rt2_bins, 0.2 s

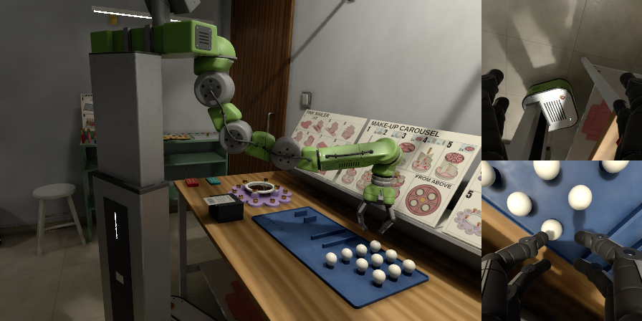R 334 -682 96, 0 1 -100, -27 96 1, 28, tips 19 -22 147, 18 22 147, -18 22 147, -18 -22 147. L 269 562 152, 0 0 -100, 95 -31 0, 126, tips 18 74 147, 18 -74 147, -18 -74 147, -18 74 147. Base. Camera -663 -861 539, 78 57 -25, 60 -80 4

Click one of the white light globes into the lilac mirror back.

0 125 121 117 127 129 130 197 128 128 128 128 128 128 128 128 128 128 128 128 128 128 128 128 128 128 0 128 128 128 128 128 128 128 128 128 128 128 128 128 128 128
